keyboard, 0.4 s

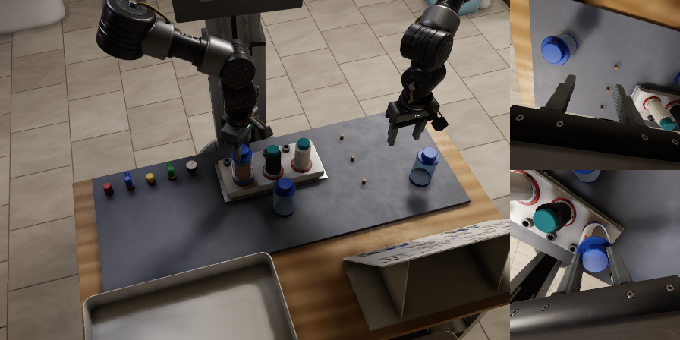R -60 1026 819, -1 100 0, -48 0 -88, 37. L 348 992 824, 0 100 0, -96 0 -27, 58. Base. Camera 1200, -2 81 59, 100 3 0

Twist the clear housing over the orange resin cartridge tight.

R> e45 x6
